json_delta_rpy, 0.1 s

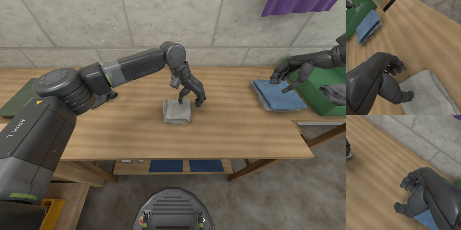R 502 -388 961, -14 24 -96, 98 20 -9, 40, tips 15 19 124, 21 74 125, 4 75 125, -13 75 122, -28 77 109. L 512 -73 851, 0 15 -99, 5 99 15, 56, tips 15 -11 124, 21 -82 126, 4 -82 125, -13 -83 122, -28 -85 109. Base. Head 0 46. Camera 144 -3 1271, 59 0 -81, 0 -100 0

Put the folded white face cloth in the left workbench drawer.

{"left": {"position": {"x": -0.5, "y": -0.2, "z": -11.0}, "rotation": {"roll": 0.3, "pitch": 0.1, "yaw": 0.1}}}
